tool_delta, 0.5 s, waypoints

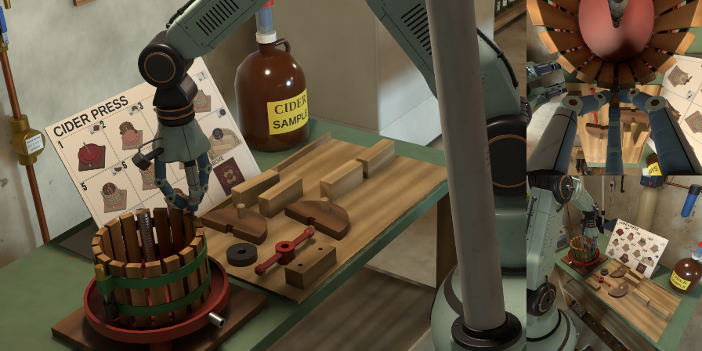R -179 680 1237, 2 100 1, -38 0 93, 11, tips 0 -12 146, 12 7 146, -13 8 146. Base. Camera 865, -4 46 89, 100 8 0

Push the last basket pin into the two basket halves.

R497501502500499500501t500498500i501501500m499501500 B500500500
